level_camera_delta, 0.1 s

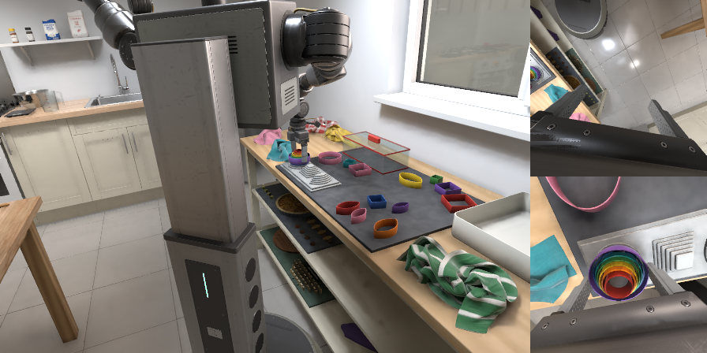R 107 518 1364, 0 100 0, 34 0 -94, 93. L -456 90 1395, 0 100 0, -92 0 39, 110. Base. Camera 589, -3 40 91, 100 8 0

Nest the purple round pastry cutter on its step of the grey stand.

R500514500500500500494 L500500500
